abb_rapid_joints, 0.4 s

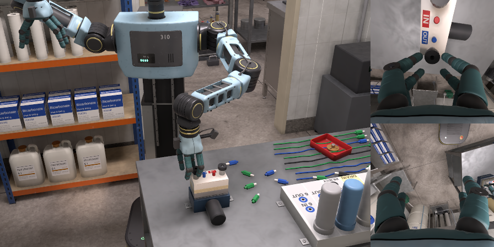R joints 167 58 -130 96 -51 116 123, 363 -331 490, 0 0 -100, 0 100 0, 112, tips 19 -66 131, 19 66 131, -19 66 131, -19 -66 131. L joints 78 23 -77 66 -104 93 63, 577 135 148, 0 1 -100, 93 36 0, 34, tips 19 25 131, 19 -25 131, -19 -24 131, -19 25 131. Torso joints 770. Base. Camera 1599 171 908, -86 -4 -50, -3 100 -2
T_ROB_R: MoveAbsJ [167.3,58.0,-130.2,96.2,-51.2,115.5,123.1], vmax, fine, tool0;
T_ROB_R: g_MoveTo 111.7;
T_ROB_R: Set_thumb [18.6,-65.9,131.1];
T_ROB_R: Set_index [18.6,65.7,131.2];
T_ROB_R: Set_middle [-18.6,65.7,131.2];
T_ROB_R: Set_ring [-18.6,-65.7,131.2];
T_ROB_L: MoveAbsJ [77.9,22.9,-76.8,66.3,-103.9,93.2,62.7], vmax, fine, tool0;
T_ROB_L: g_MoveTo 33.9;
T_ROB_L: Set_thumb [18.7,24.7,130.5];
T_ROB_L: Set_index [18.6,-25.4,130.9];
T_ROB_L: Set_middle [-18.6,-24.2,130.6];
T_ROB_L: Set_ring [-18.6,24.7,131.1];
Set_torso [770.3];
Set_base [0.0,0.0,0.0];

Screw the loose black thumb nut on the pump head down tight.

T_ROB_L: MoveAbsJ [76.6,22.3,-73.3,62.5,-106.7,94.2,121.2], vmax, fine, tool0;
T_ROB_L: g_MoveTo 34.0;
T_ROB_L: Set_thumb [18.7,25.5,130.5];
T_ROB_L: Set_index [18.6,-25.9,130.8];
T_ROB_L: Set_middle [-18.6,-24.0,130.6];
T_ROB_L: Set_ring [-18.6,24.2,130.6];
